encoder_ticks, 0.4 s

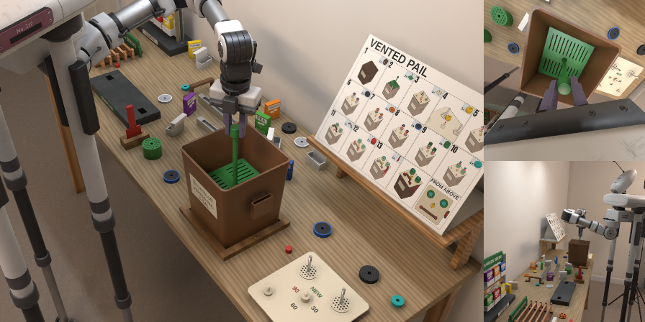R joints 18 105 83 114 73 90 38, 334 -429 305, 0 0 -100, 15 -99 0, 25. Torso joints 677. Base. Camera -590 -943 1117, 67 36 -65, 48 -88 1
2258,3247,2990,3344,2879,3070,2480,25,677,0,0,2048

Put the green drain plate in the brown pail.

2264,3192,3082,3374,2968,3005,2461,0,677,0,0,2048
